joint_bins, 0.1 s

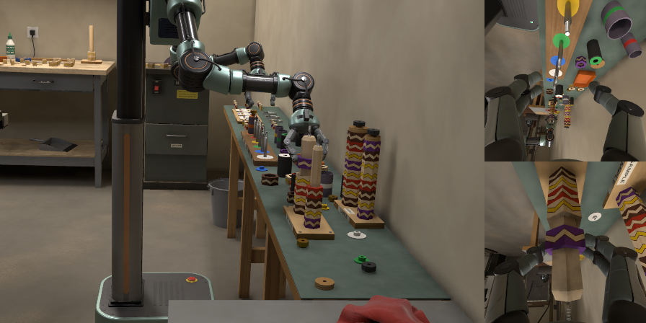R joints -1 48 88 7 -88 2, 410 -661 177, -1 -65 -76, 100 -3 1, 49, tips 0 -33 145, 12 33 147, -12 33 146. L joints -2 26 112 61 -95 -156, 416 202 195, 7 -57 -82, 99 12 0, 72, tips 0 45 145, 12 -44 147, -12 -44 147. Torso joints 854. Base. Camera -13 -2375 594, 13 96 -24, 99 -13 5

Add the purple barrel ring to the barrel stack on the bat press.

129 125 124 125 131 127 69 128 128 128 128 128 128 128 128 128 128 128 128 128 128 128 148 128 128 128 128 128 128 128 128 128 128 128 128 128
